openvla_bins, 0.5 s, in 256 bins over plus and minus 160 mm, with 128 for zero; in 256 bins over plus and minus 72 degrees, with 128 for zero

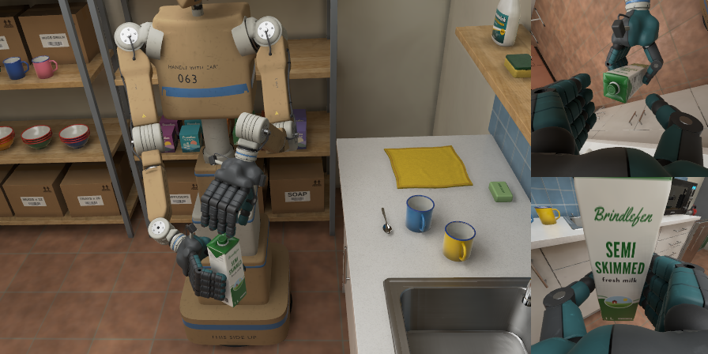R -111 292 1525, 80 46 -39, -59 49 -64, 63, tips 0 -46 180, 43 43 183, 14 43 183, -14 43 183, -43 43 183. L -95 121 1442, -23 95 20, 50 -6 87, 99, tips 0 64 180, 43 -61 183, 14 -61 183, -14 -61 183, -43 -61 183. Camera 2034, -7 -81 -58

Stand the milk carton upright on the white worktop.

128 128 128 128 128 128 79 128 128 128 128 128 128 128 128 128 128 128 128 128 128 128 132 123 132 143 34 123 163 128 128 128 128 128 128 128 128 128 128 128 128 128 128 128
